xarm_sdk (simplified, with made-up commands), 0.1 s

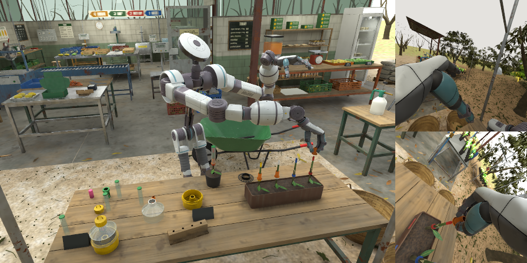R 900 284 327, 31 -15 -94, 50 86 3, 12, tips 22 41 153, 34 74 155, 9 72 155. L 591 450 714, 81 -20 -55, -49 -75 -44, 119, tips 21 14 152, 30 -130 154, 6 -130 154. Base. Camera 1609 -963 1041, -77 48 -42, 54 84 -2
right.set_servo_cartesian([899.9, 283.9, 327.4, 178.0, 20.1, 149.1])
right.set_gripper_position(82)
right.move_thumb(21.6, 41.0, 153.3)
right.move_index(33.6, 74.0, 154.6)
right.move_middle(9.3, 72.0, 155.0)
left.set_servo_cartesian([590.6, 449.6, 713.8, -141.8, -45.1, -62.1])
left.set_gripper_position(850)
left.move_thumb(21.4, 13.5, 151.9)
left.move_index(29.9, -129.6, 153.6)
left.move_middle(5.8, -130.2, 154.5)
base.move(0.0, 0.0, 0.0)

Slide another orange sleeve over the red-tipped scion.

right.set_servo_cartesian([899.9, 283.2, 324.3, 177.8, 18.9, 149.0])
right.set_gripper_position(0)
right.move_thumb(22.4, 48.4, 151.4)
right.move_index(32.7, 69.3, 153.2)
right.move_middle(9.1, 68.3, 153.6)
left.set_servo_cartesian([590.6, 450.3, 713.7, -141.8, -45.1, -62.1])
left.move_thumb(21.3, 13.5, 151.9)
left.move_index(29.9, -129.5, 153.6)
left.move_middle(5.8, -130.1, 154.5)
